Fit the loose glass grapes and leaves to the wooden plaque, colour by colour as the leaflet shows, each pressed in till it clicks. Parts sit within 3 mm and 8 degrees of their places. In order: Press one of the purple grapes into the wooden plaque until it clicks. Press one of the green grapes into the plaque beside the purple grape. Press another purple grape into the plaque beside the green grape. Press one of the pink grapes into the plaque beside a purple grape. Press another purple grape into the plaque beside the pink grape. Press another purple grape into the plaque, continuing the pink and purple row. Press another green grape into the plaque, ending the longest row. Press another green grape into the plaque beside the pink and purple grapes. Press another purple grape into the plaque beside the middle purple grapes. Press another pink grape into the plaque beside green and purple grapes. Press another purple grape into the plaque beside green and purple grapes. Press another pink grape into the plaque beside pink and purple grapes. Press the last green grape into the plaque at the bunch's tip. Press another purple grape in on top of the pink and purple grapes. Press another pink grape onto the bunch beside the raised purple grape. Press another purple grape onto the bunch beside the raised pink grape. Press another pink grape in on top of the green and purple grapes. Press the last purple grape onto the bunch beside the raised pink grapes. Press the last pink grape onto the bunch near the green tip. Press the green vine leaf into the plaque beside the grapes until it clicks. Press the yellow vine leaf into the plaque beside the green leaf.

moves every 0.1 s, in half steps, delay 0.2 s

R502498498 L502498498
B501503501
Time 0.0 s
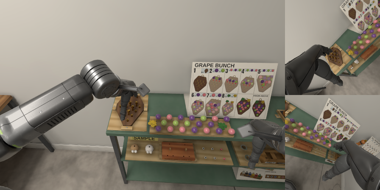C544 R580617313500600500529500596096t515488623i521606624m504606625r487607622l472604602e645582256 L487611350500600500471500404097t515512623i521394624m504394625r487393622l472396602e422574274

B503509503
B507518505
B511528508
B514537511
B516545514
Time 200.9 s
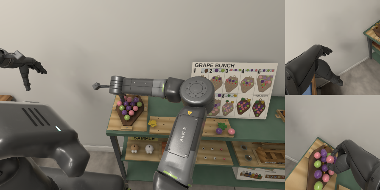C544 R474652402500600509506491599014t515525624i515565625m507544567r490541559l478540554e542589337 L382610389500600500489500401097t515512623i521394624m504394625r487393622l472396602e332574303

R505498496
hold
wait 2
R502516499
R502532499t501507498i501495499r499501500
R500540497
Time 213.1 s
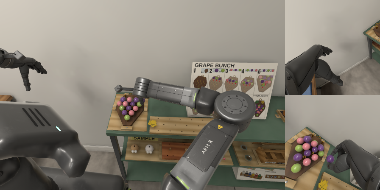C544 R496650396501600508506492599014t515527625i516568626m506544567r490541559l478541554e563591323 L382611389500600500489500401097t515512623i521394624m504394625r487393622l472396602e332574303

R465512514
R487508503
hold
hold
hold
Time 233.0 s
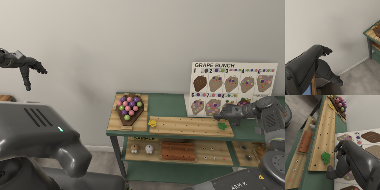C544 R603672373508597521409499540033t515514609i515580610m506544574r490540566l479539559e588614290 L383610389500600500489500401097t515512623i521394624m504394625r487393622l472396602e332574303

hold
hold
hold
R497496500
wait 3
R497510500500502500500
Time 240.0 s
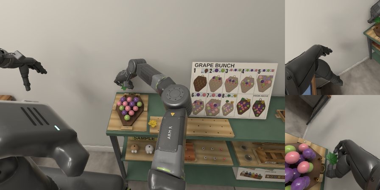C544 R473659429509597521408500539025t517519607i517573607m506545564r490543557l478541552e530604346 L382611389500600500489500401097t515512623i521394624m504394625r487393622l472396602e332573303

R497514497487500503500
R493532492477500504500
R493546492479500503500
R498544494
R502536496
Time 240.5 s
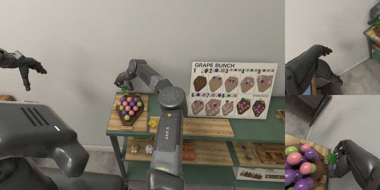C544 R472663428507599511408502539025t517519607i517573607m506545564r490543557l478541552e527607347 L382611389500600500489500401097t515512623i521394624m504394625r487393622l472396602e332573303

R503530497e495514504
R503520497e495510504
R502516499e494508502
R503514500e494510502
R503516503e490512504
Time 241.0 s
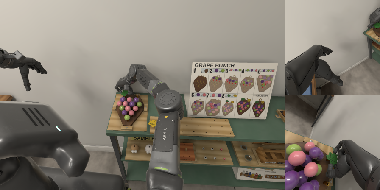C544 R471671428507599509408503539025t517519607i517573607m506545564r490543557l478541552e525612348 L382610389500600500489500401097t515512623i521394624m504394625r487393622l472396602e332574303

Rt498506499m500500499r500501499l500500499e493514504
hold
hold
Rt502505499i501495499
Rt502505499
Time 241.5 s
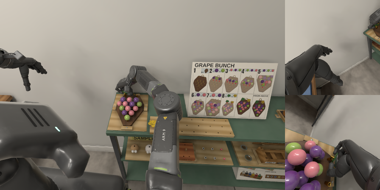C544 R472673429507599509408503539018t515524606i518567606m506545563r490543556l478541551e524614348 L382611389500600500489500401097t515512623i521394624m504394625r487393622l472396602e332574303

Ri500496500
Rt500498502i499501503m500498512r500497510l501498509
Rt501502502i500499503
hold
Rt500504500
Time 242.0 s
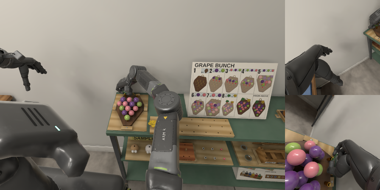C544 R472673429507599509408503539011t517528606i518564607m506543569r490541561l478540555e524614348 L382610389500600500489500401097t515512623i521394624m504394625r487393622l472396602e332574303

Rt500501499i500498499m500501500
R502498496500498500500
R500502494500496500500t500498500i500501500
R499504493500494500500i500504500
R501506492500492500500t500498500
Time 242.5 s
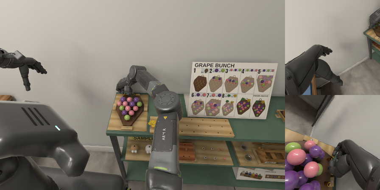C544 R472673429507599509408503539007t518531606i518562607m506544574r490541566l479539560e524614348 L382610389500600500489500401097t515512623i521394624m504394625r487393622l472396602e332574303

R501506492500492500500t500499500i499502500
R502506490500492500500i499501500
R502506490500492500500
R502504490500492500500
R502502493
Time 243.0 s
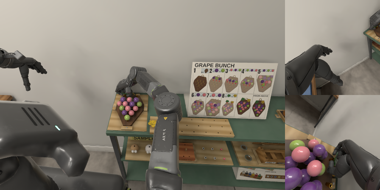C544 R471675427507599510406503533011t518529606i517566608m506544574r490541566l479539560e524615348 L382611389500600500489500401097t515512623i521394624m504394625r487393622l472396602e332574303

hold
hold
hold
hold
R502498499
R502500499
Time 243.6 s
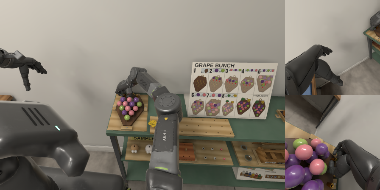C544 R471676426507599510405503530011t518529606i517566608m506544574r490541566l479539560e524616348 L382611389500600500489500401097t515512623i521394624m504394625r487393622l472396602e332574303

hold
hold
R502498499
hold
hold
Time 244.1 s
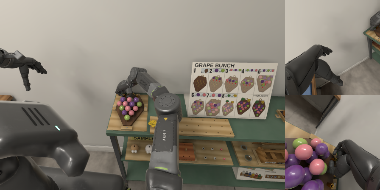C544 R471676427507599510405503530011t518529606i517566608m506544574r490541566l479539560e524616348 L382611389500600500489500401097t515512623i521394624m504394625r487393622l472396602e332574303

hold
R500492494
R500482494
R502470496
R503462497t500497500i500503500
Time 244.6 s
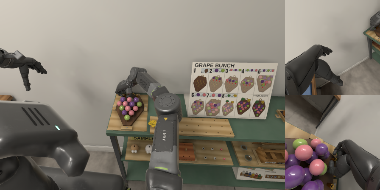C544 R471676426507599510405503530011t518529606i517566608m506544574r490541566l479539560e524616348 L382611389500600500489500401097t515512623i521394624m504394625r487393622l472396602e332574303

R500456500t499491501i499508500
R498452507t498488501i499512500
R496452511t498490501i499509500
R498460513t499495500
R498472507
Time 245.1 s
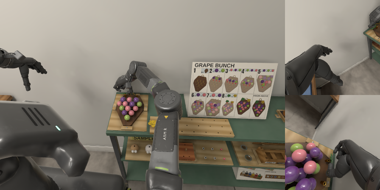C544 R471666427507599510405503530026t516519607i516576608m506544574r490541566l479539560e524612348 L382610389500600500489500401097t515512623i521394624m504394625r487393622l472396602e332574303

R500482503
hold
R502494499
hold
hold
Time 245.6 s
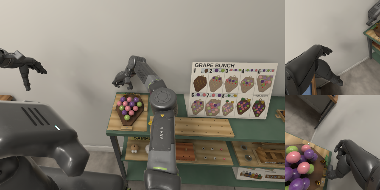C544 R470661429507599510405503530030t516516607i516578608m506544574r490541566l479539560e520610349 L382611389500600500489500401097t515512623i521394624m504394625r487393622l472396602e332574303

hold
R499504498502498493500t501503500i500499500
R496510501504494486500i500497499l500500499
R491520502507490478500t500501500i500498500l500499500
R489528502507490475500t500501499i500498500
R487534503509490471500t500504499i501496500m500500499r500500499l501500499
R490532504508490472500t500501500i500499500m500500501r500499500l501500500
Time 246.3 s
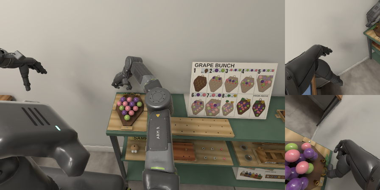C544 R469664430516598513404512526027t516518607i516576607m506544574r490541566l478539559e515610349 L382611389500600500489500401097t515512623i521394624m504394625r487393622l472396602e332574303

R491526502507490475500t500503499i500497499m500500499r500500499l500501499
R494518500506492479500t500499500i500501500m500500501r500500501l500500501
R499508498504496486500
hold
R503498497
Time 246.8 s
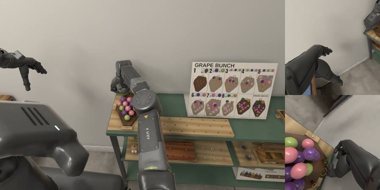C544 R467671432535592520407531520023t516521606i517573607m506544574r490540566l479539559e505612349 L382611389500600500489500401097t515512623i521394624m504394625r487393622l472396602e332574303

R502498496
hold
hold
hold
R504502499t500498500i499502500e499514498
